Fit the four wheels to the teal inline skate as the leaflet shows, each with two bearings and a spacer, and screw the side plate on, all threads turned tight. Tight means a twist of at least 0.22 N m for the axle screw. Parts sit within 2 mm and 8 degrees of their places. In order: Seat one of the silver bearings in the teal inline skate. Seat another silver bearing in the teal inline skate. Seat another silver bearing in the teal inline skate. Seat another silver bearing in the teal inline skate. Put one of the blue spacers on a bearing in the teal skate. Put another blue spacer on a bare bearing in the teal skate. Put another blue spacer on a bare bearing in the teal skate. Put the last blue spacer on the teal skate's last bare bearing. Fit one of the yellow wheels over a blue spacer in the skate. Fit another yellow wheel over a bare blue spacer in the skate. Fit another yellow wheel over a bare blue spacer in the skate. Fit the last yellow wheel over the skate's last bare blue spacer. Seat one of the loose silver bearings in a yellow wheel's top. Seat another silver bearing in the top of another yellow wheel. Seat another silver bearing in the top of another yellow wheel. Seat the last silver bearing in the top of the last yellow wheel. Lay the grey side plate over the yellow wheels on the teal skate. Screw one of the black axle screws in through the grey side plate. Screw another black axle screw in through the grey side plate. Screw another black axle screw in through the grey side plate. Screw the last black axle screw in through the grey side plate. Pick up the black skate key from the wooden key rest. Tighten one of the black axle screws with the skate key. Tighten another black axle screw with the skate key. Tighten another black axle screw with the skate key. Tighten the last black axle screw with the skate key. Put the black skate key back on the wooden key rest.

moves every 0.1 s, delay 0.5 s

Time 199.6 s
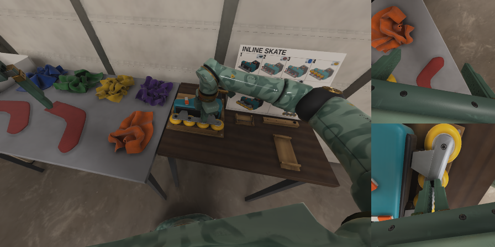C552 R520610338500600500519500402006e586557308 L410552294501600500419501441110e370510236

hold
hold
R500502500500501500513
hold
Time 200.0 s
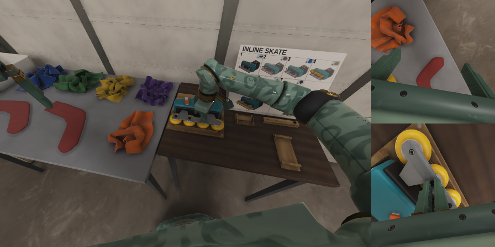C552 R520610338500600501445501416006e586559308 L410552294501600500419501441110e370510236

hold
R500500499
R500500499500487500500
R500500500500463500500
R500499500499447500500
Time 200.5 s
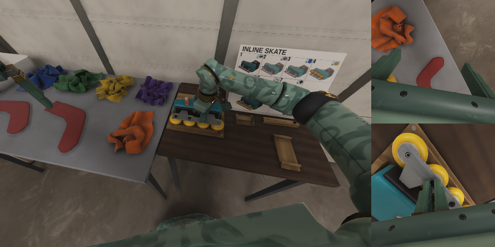C552 R520610338500600500441500419008e586560307 L410552294501600500419501441110e370510236

R500499500499442500500
R500499500499441500500
R501499500500440500500
R501499500500440500500
